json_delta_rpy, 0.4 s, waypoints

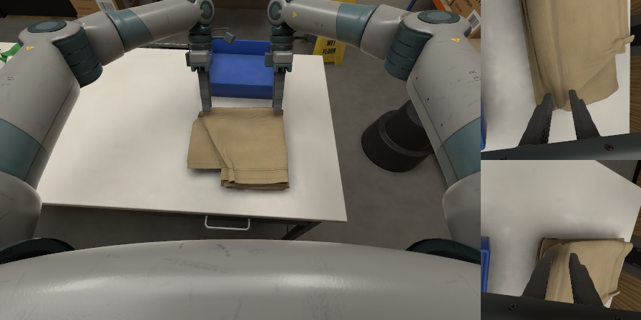R 607 -118 882, -50 -1 -87, -87 1 50, 29. L 609 109 883, -50 -1 -87, -87 0 50, 29. Base. Head 0 63. Camera 121 0 1457, 45 0 -89, 0 -100 0

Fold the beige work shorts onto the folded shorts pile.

{"right": {"position": {"x": 20.0, "y": 0.0, "z": 60.0}, "rotation": {"roll": 0.2, "pitch": -0.4, "yaw": 0.0}, "grip": 0.28}, "left": {"position": {"x": 20.0, "y": 0.0, "z": 60.0}, "rotation": {"roll": 0.5, "pitch": -5.0, "yaw": 0.0}, "grip": 0.28}, "base": {"forward": 0.0, "left": -0.2, "turn_left": 0.0}, "head": {"pan": -0.2, "tilt": -0.8}}
